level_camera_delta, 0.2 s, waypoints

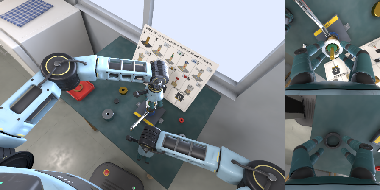R 51 724 118, 0 100 0, 29 1 96, 48, tips 19 -32 131, 19 32 131, -19 32 131, -19 -32 131. L 76 633 318, 0 100 -1, -29 0 96, 37, tips 19 26 131, 19 -27 131, -19 -27 131, -19 26 131. Base. Camera 757, 4 87 49, 100 -5 0

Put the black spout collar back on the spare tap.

R500512501500500500497t500501500i500499500m500499500r500500500 L500519501500500500486t499492498i500513497m500514496r500488497 B500500500
